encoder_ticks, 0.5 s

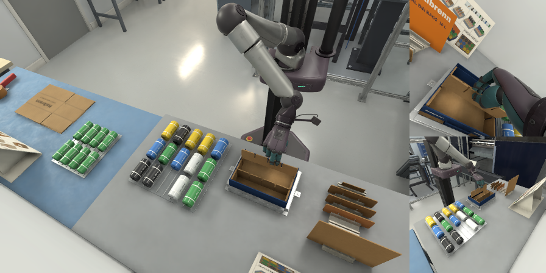R joints 39 56 60 126 44 -57 -62, 522 61 127, 20 -4 -98, 97 -11 20, 0, tips 15 40 124, 23 53 125, 7 53 125, -10 41 57, -21 38 54. Torso joints 755. Base. Camera 1073 85 955, -55 -31 -78, -37 92 -11
2492,2690,2730,3483,2550,1401,1339,0,15,40,124,23,53,125,7,53,125,-10,41,57,-21,38,54,755,0,0,2048

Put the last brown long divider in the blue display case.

2475,2694,2718,3465,2575,1407,1317,0,17,54,117,22,45,122,5,45,121,-10,41,57,-20,38,54,755,0,0,2048
